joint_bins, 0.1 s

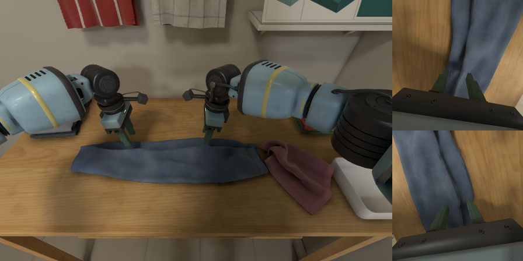R joints 113 9 -98 57 -80 74 -43, 620 -34 72, -1 18 -98, 100 -1 -1, 42. L joints 108 33 -86 72 88 -83 -51, 610 220 74, 0 -10 -100, -100 0 0, 41. Torso joints 412. Base. Head 0 45. Camera 192 0 520, 71 0 -71, 0 -100 0

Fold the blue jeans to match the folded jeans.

128 128 128 128 128 128 128 97 128 127 128 127 128 128 128 96 128 128 128 128 128 128
